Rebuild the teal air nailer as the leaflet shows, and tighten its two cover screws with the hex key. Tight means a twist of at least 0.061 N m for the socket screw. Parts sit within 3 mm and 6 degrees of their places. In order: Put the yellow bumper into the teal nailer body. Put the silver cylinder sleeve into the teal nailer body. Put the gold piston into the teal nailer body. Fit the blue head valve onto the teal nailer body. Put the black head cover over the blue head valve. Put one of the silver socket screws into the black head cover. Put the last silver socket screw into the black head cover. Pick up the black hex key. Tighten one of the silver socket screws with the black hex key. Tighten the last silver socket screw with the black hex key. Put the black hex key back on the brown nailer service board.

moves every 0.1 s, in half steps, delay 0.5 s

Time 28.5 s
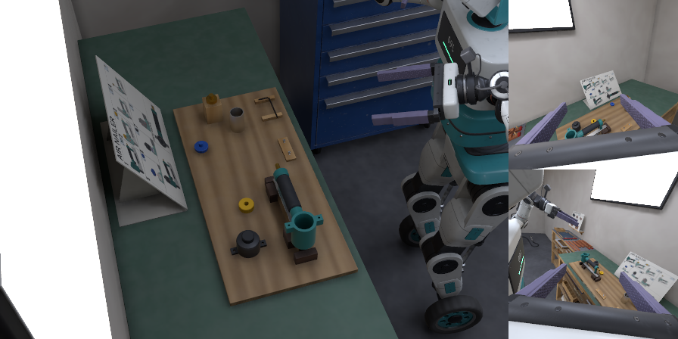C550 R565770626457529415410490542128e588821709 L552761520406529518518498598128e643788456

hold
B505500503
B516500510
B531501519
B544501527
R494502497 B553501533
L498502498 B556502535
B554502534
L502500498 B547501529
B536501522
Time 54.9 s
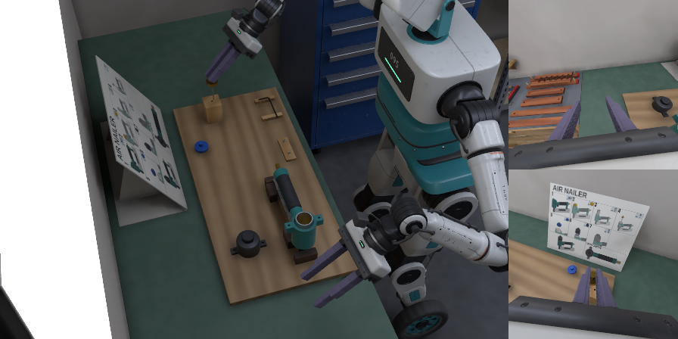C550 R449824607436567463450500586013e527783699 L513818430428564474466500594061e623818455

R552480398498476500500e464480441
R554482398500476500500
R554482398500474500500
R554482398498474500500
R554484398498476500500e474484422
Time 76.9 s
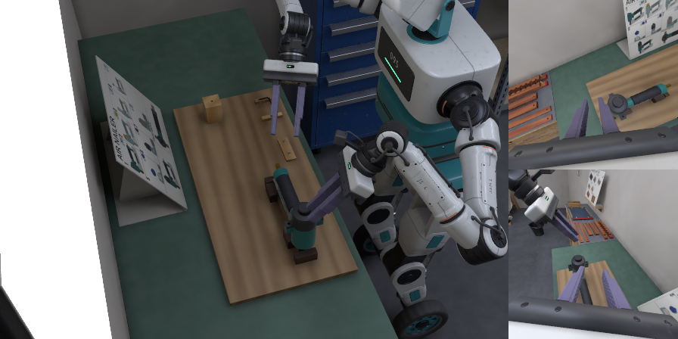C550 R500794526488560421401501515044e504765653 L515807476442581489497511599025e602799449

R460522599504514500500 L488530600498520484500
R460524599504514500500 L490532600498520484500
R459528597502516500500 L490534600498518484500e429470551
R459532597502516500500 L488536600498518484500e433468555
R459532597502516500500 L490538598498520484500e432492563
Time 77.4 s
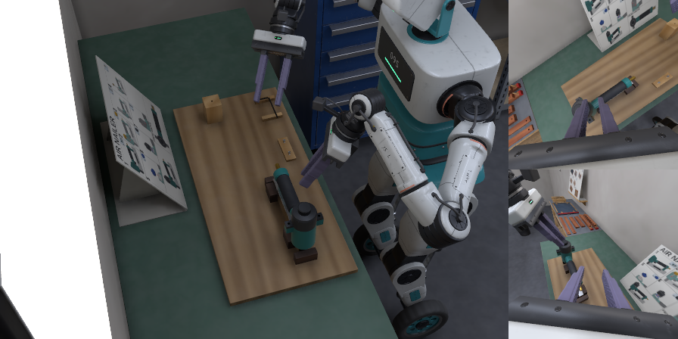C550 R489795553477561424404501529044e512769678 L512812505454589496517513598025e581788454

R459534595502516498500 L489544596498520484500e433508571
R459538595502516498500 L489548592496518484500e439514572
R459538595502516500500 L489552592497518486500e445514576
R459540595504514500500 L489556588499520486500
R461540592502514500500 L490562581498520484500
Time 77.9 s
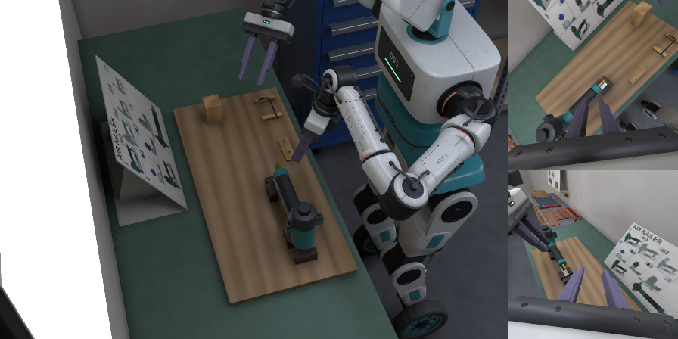C550 R478802580467563429410500543044e525777697 L509821532468595500535512593025e561781467

R463540588502516500500 L489568575498518484500
R468534578502514500500 L493576567499518486500
R478524557502510500500 L495582553499518486500
R487514531 L497576532499514488500
R495506511 L498556516499510492500
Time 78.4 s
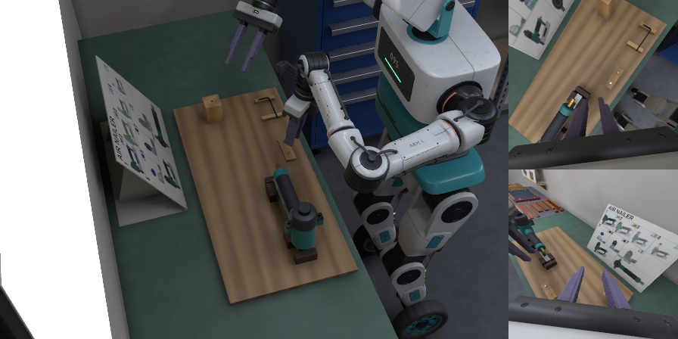C550 R467812606458564436417500555044e540783708 L506835558483599501553508585025e544784488

L499534506500506498500
L500514500
hold
L500498500502500500500
R500500500
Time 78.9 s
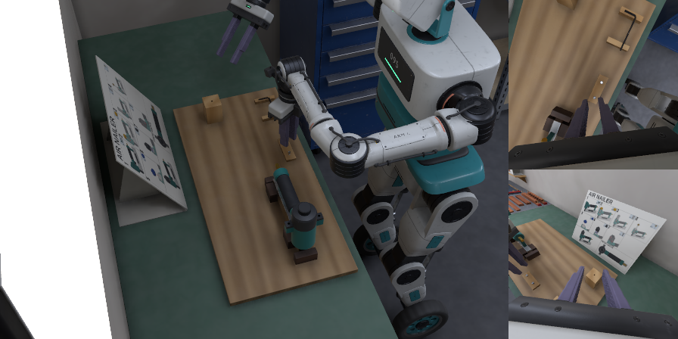C550 R460820624452565441423500563044e549785713 L505855573499600500566501575025e538794506

hold
L500506500
L498514500
L498522500
L500526500
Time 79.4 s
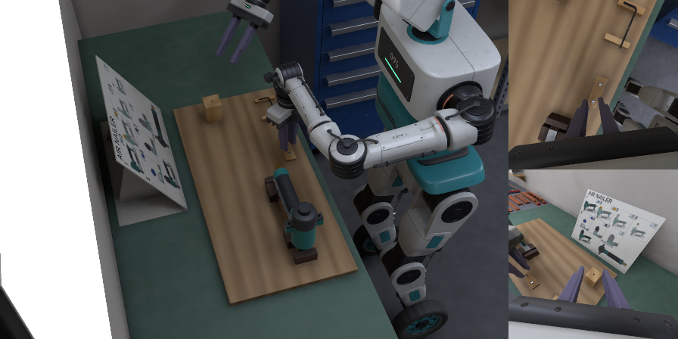C550 R460820624451565441423500563044e549785713 L505859574500600500568500573025e538796507

L500524500
L500520498498500500500
L500512500
hold
hold
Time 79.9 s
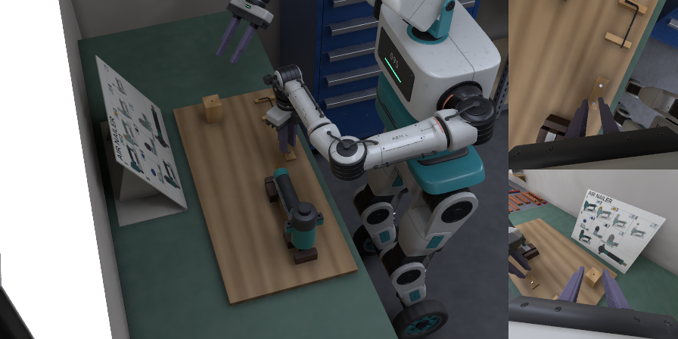C550 R460820624451565441423500563044e549785713 L504862574500600501568500573025e538798507

L500500500500500500476
hold
hold
hold
hold
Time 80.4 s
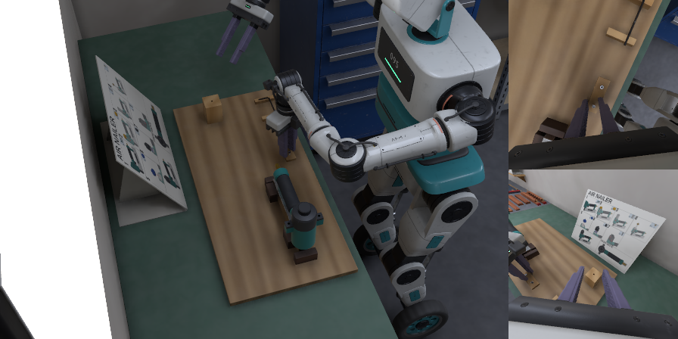C550 R460820624451565441423500563044e549785713 L504866574500600500568500573025e538800507

hold
L500498500
L500482500
L500462496500496500500
L498440478500486500500
L496424458500478500500
L496420440500474500500e509454453
L495422428500474498500
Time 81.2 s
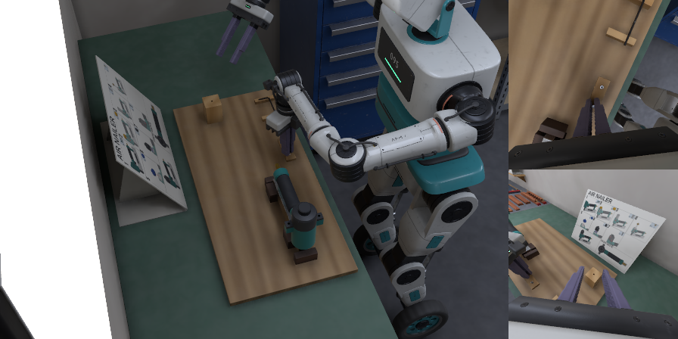C550 R460820624451565441423500563044e549785713 L504866574500600500568500573007e538800507

L494426422500472498500
L494432418500472498500e525454445
L493436414498472498500e529444445
L493438410498472500500e533452446
L493442408500474500500e537454448
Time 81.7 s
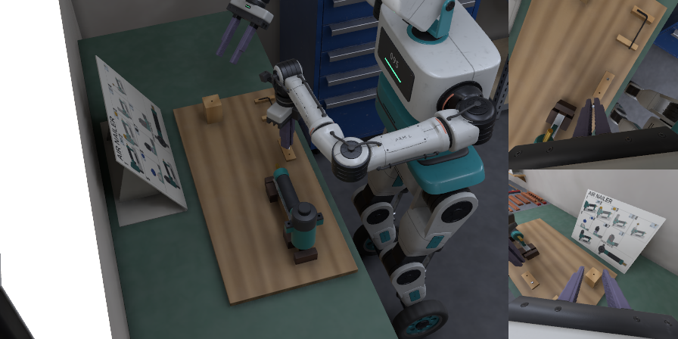C550 R460820624451565441423500563044e549785713 L504850566499600500557500582007e539791500

L493444408500474498500e539454452
L495448406500472498500e540464456
L494454404498472500500e540466460
L494460400498472500500e544464461
L494464398500472500500e541474466
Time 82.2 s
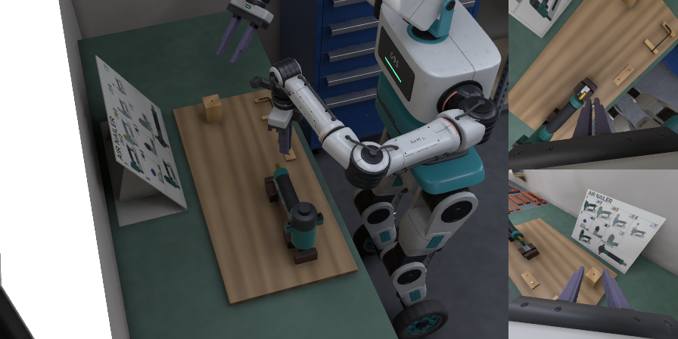C550 R460820624452565441423500563044e549785713 L502831543500600500534500594007e546779485

L496474396500472500500
L498486396498474500500
L500510401498474500500
L503532413498474498500
L504552437498478498500
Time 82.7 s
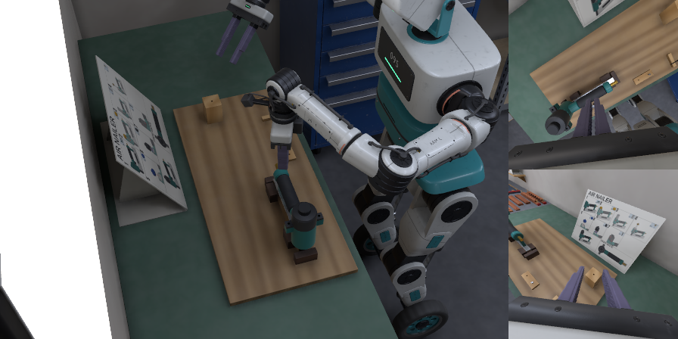C550 R460820624451565441423500563044e549785713 L500817517500600500508500600007e558768472

L504560463500482500500e522522480
L505552485500486502500
L504534496500490502500
L502518500
hold
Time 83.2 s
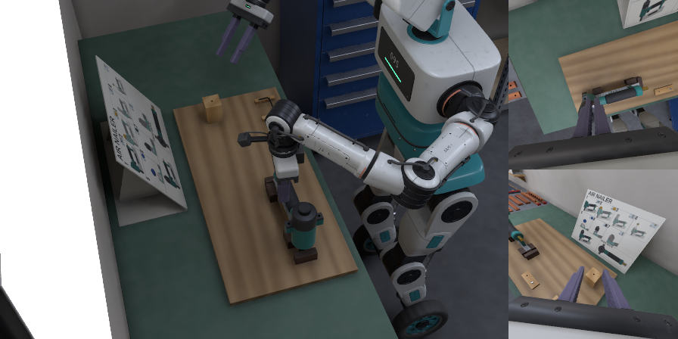C550 R460820624451565441423500563044e549785713 L500817490501600500483500599007e567770464

hold
hold
hold
L502502502
L504506502
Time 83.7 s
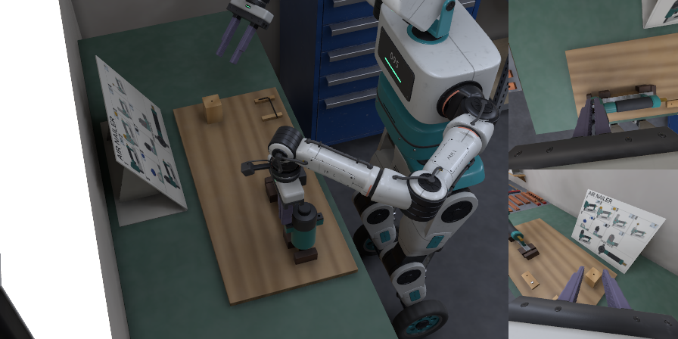C550 R460820624451565441423500563044e549785713 L501829485500600501471500596007e571775460

L504510500
L502514500500500498500
L500516500
L500514500
hold
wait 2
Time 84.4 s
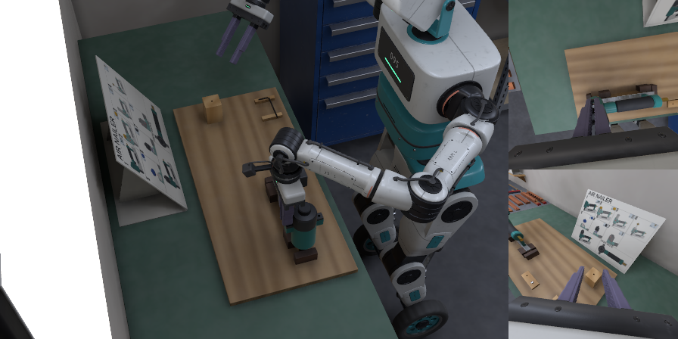C550 R460820624451565441423500563044e549785713 L502830486500600500472500596007e571775460

L500498498500500500510
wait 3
L500498500
hold
L498492502
L494476501500504502500
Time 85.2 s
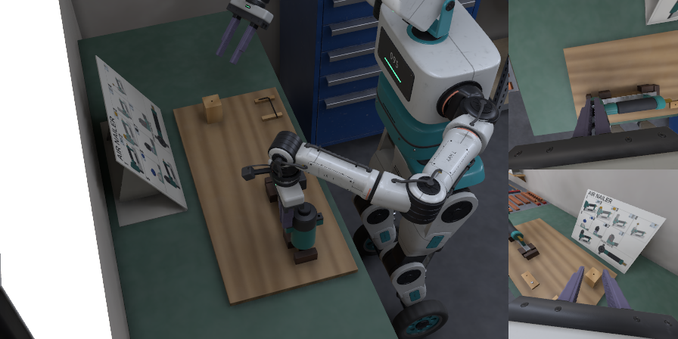C550 R460820624451565441423500563044e549785713 L502832486501600500472500596007e571776460

L489454509500510504500
L484436524501516506500
L482434546501518506508
L487452572501520506500e474470525
L493476591501522506500
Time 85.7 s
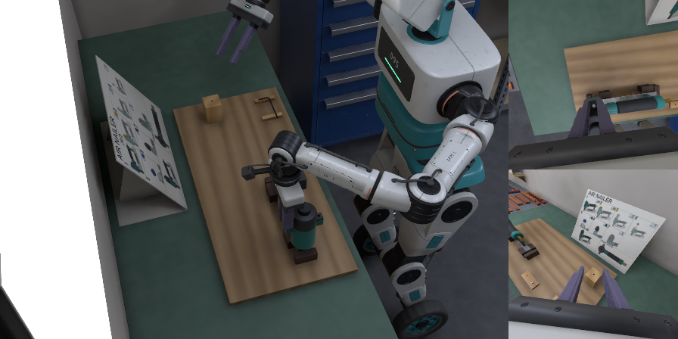C550 R460820624451565441423500563044e549785712 L502832485501600500472500596017e571776460

L498498601501520506500
L502516602501520506500
L506528602503522508500
L508534600503522508500e474508523
L508538598503522506500e471508527
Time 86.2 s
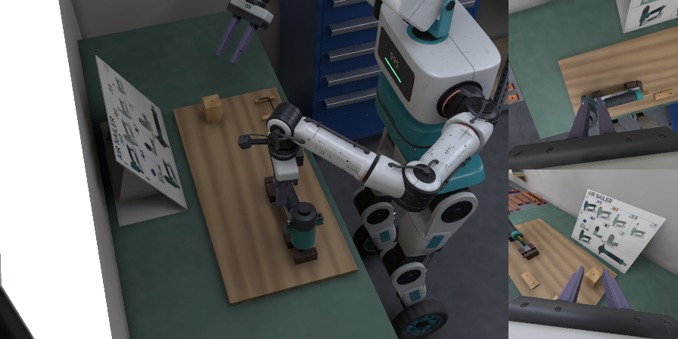C550 R460820624451565441423499563044e549785713 L498817495496600501486498599017e567770464

L508540598503522506500e467512531
L510546598503522508500e469514531
L509550594501522508500e467518535
L509550592501522506500
L509552592503520506500
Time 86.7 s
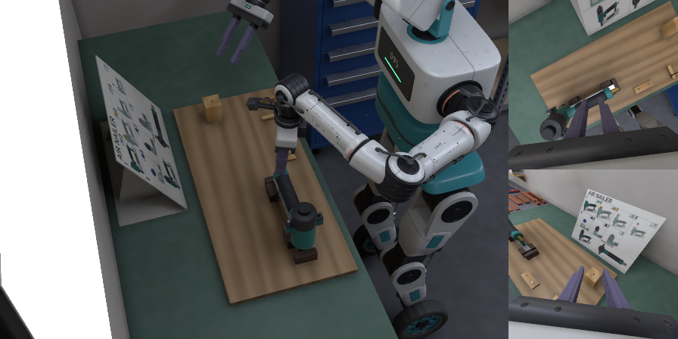C550 R460820624451565441423499563044e549785713 L499822523490599503506498600025e559770471

L511554591503520508500
L511556589503522508500
L509558588503522508500
L508560584503522508500
L510560579503522506500e477524553
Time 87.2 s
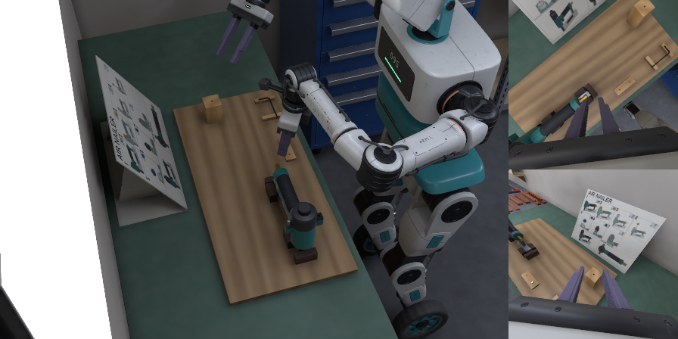C550 R460820624451565441423499563044e549785713 L501834549485599506527498596025e550775481

Re500500500 L507554566501518506500e482522546
L502542542501512506500
L500528520
L499512506502502502500
L500502502
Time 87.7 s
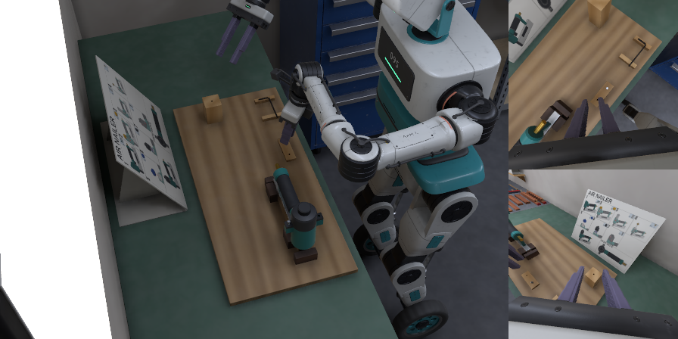C550 R460820624451565441423499563044e549785713 L504850573480597511546499589025e541783495

hold
hold
L498508500
L498518500
L496524502500500498500
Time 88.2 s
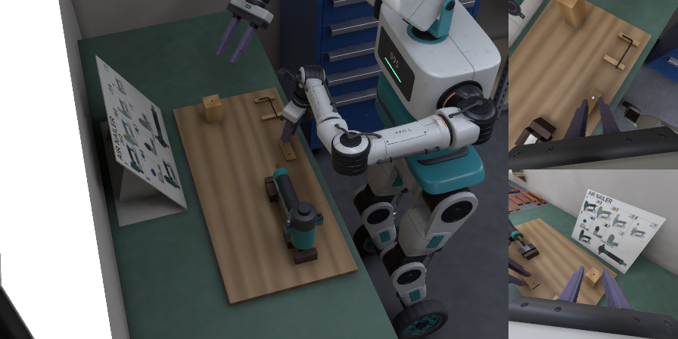C550 R460820624451565441423499563044e549785712 L504860584478597514554501584025e538788502

L496524502
L496522502
L498516502
L498508500
hold
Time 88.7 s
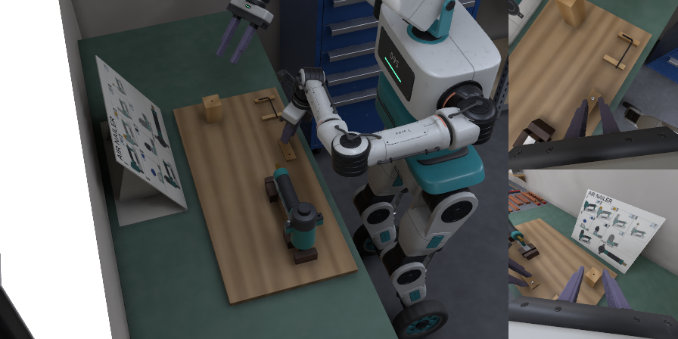C550 R460820624451565441423500563044e549785713 L504862584478597514554501584025e538789502

L500500500
L500500500500502500475
hold
hold
hold
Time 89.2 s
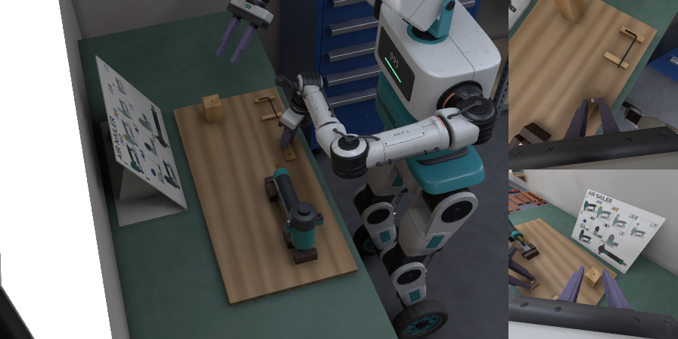C550 R460820624451565441423500563044e549785713 L504866584479597514554500584025e538792503

hold
hold
R502500500 L500498500
R508504499504496500500 L502484498500498500500
R516508498508492497500 L503466494500496500500
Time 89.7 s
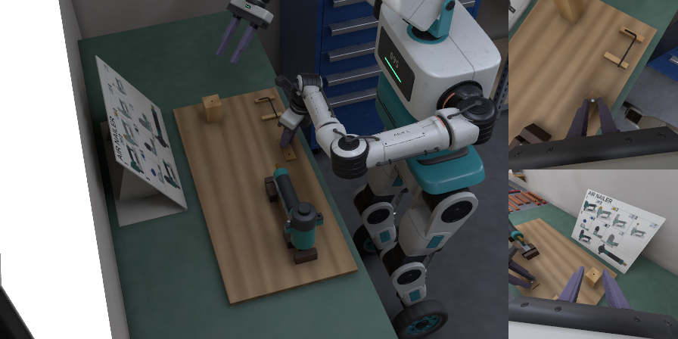C550 R460820624451565441423500563044e549785713 L503867584479597514555500583010e538792503

R526516495514486497500 L507450471500490500500
R534526495520480496480 L513440448500482500500
R537534492524476496500 L519436428500478500500
R539538492526474495500 L524436415500476498500
R537538492525474493500 L525440409500474498500
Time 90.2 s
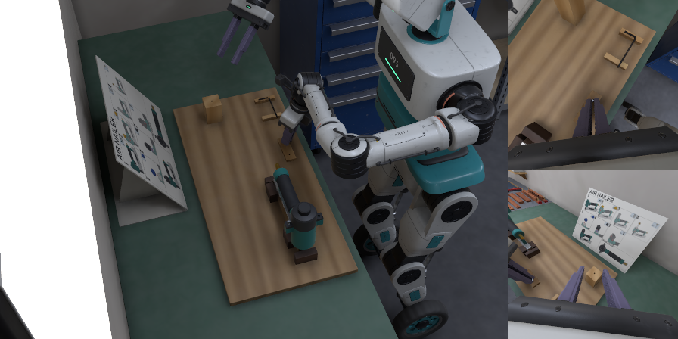C550 R461821624453566442421499562044e549785713 L504864584478597514554500584007e538791503

R537538492523476494500 L525444407498474498500e545462429
R536538494524476496500 L525446405498474498500e550462435
R536538496524476496500 L526446403498474498500
R536538494525474493500 L526448401500474498500
R536540494525474493500 L524452401500474498500
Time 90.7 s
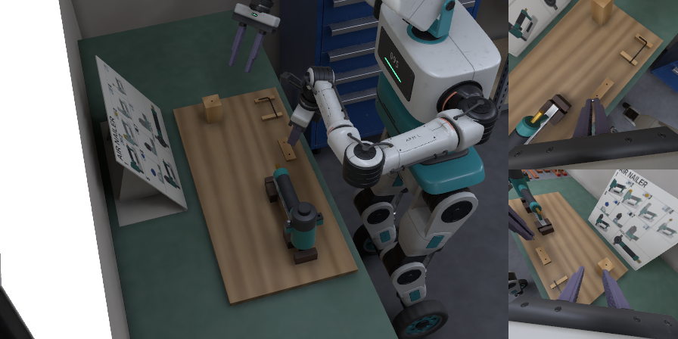C550 R470829623467579448410491543040e546784711 L508848567476596511538499592007e544783489

R534540495524476496500 L524456399498474498500
R534540497524476496500 L526458397498474498500
R534540497525476493500e463492474 L526462395500474498500e582490452
R530540497525476493500 L523468393500474498500e584496455
R528538497524474496500 L521476391498474500500e581502464
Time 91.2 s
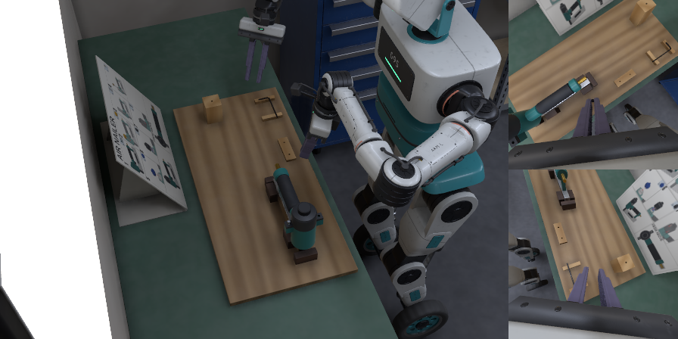C550 R480839621482591461402489519024e538784707 L515833540474596504515499599007e559774470

R528540499524474496500 L519486394498474500500
R526540499524476496500 L513506408498476500500
R520538500522478496500 L505524425500480498500
R512530501518484496500 L497534454500486498500
R506522501512490497500 L496534478498490500500
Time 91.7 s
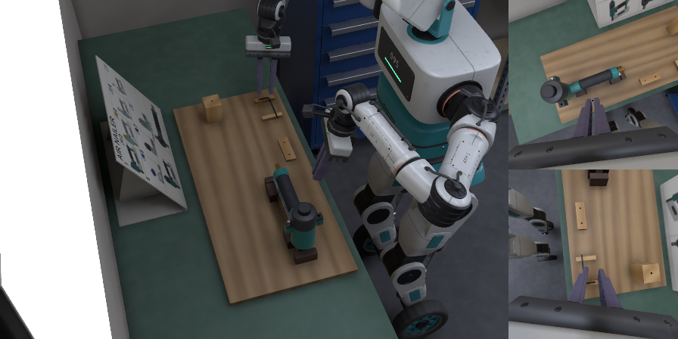C550 R489850620494598480401492493024e529783701 L522823512474597498490499600007e581772455

L497520494
R500502500500498500500
hold
R500500500
L498500500
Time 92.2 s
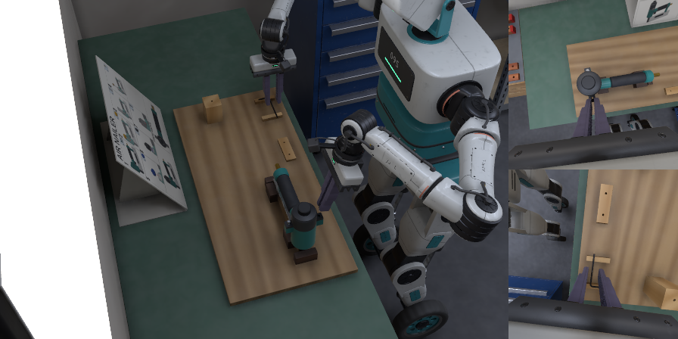C550 R494860620499600499404499473024e520784692 L524827492476597494472500596007e596777449

R500500500 L498504500
L498508498
L500512498
L500514500
L500514502
L500512500
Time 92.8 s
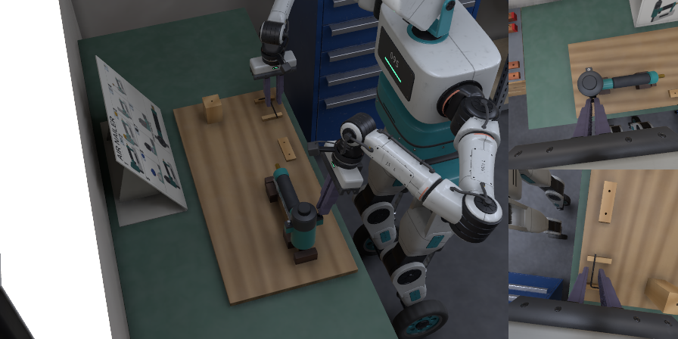C550 R494861620500600500404500471024e519785691 L524828492475597492471500596007e596778449

L500508500
hold
hold
L500500500500500500510
hold
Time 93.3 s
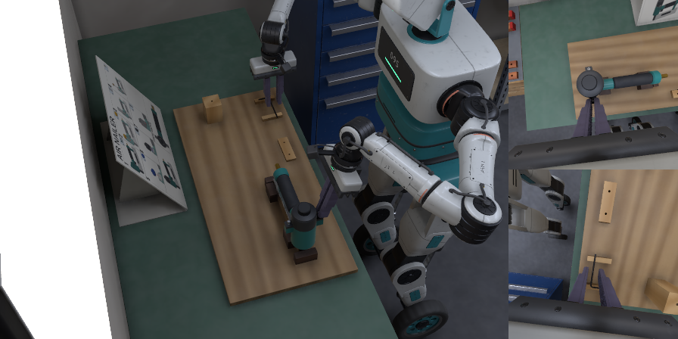C550 R494861620500600500404500472024e519785691 L523832492475597492471500596007e596779449

hold
hold
hold
hold
R500502500 L500498502
R500510500 L501488510500498502500
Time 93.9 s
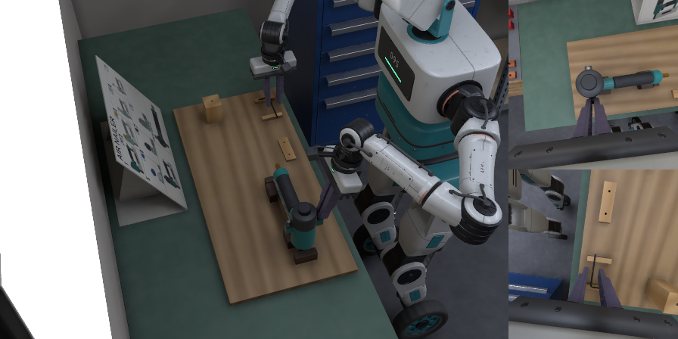C550 R494861620500600500404500472024e519785691 L523833492475597493471500596007e597779449

R500518500 L502474522501498506500
R500524502 L502456544503496512500
R500526502 L504442564504494516511e481470508
R500524500 L502438578504492518500
R500516500500500500476 L496440583504492518500
R500508500 L492442585506492518500
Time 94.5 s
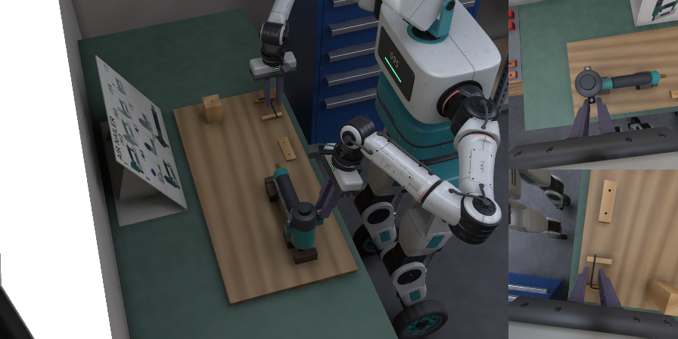C550 R494862620500600500404500471024e519785691 L524831494474596492470500596017e596779449

L489446588506492520500
L483450590506492520500e432450547
L475454593504494518500e429446555
L467462592504494518500e428450567
L461468592506492520500e431458573
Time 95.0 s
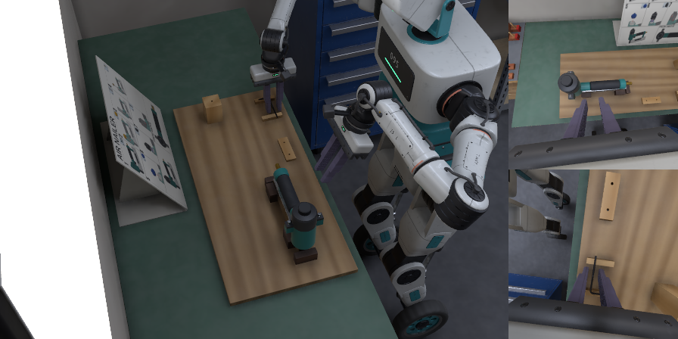C550 R494868620500600500404500471024e518787690 L524815513460591493465492593028e588771453

L453476589506492520500e435464577
L444486586504494520500
L438496581504494520500
R500498500 L437502571506494520500
R500486500500502498500 L449506551503496514500
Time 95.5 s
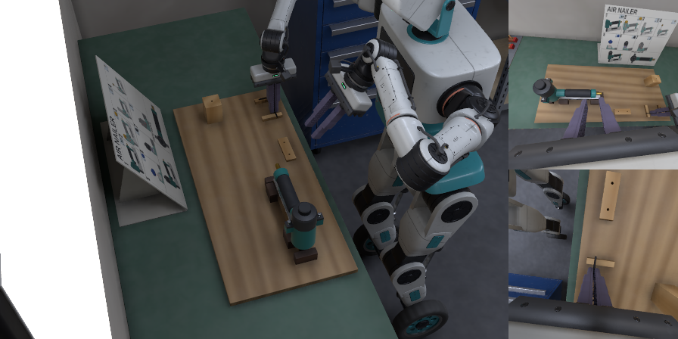C550 R494868620500600500404500471004e518787690 L517803537445583493461482590028e569757467

R500472498499506494500 L465508530503498510500
R501462492500518484500 L483504514
R504458481502530476500 L494502503
R503458468501538470500
R500460458501542466500
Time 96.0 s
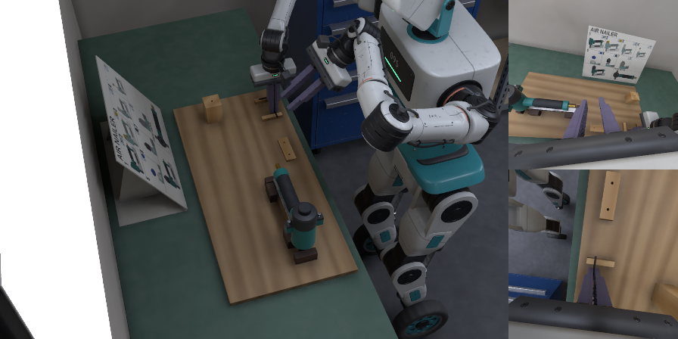C550 R494868620500600500404500472003e518787690 L502801559432573492459471586028e553751488

R499462454500544464500e469492455 Le502500498
R499464450500544464500e473496454
R497466448499544466500e478502458
R497466448499544466500e482502462
R495466446501544466500
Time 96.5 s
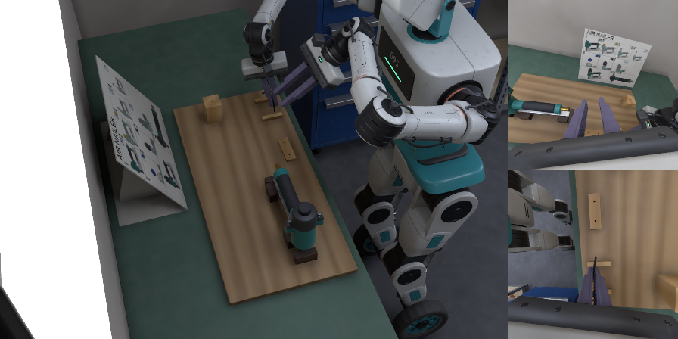C550 R495857615520598498402520496003e515785685 L498801562430571492459469586028e550752492

R495464446501544466500
R495464446499544466500
R495464446499544466500
R492466444500544464500
R490464445500544464500
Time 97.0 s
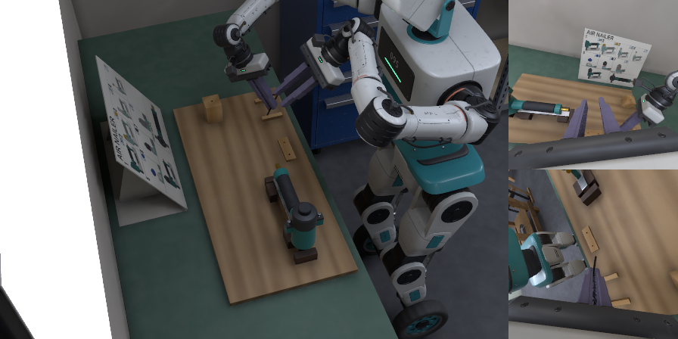C550 R494847601548586483421551534003e508784673 L498801562430571492459469586028e551752492

R490462445499544466500
R489462447499544466500
R487460447501544466500
R487460447500546464500
R487460447498546464500
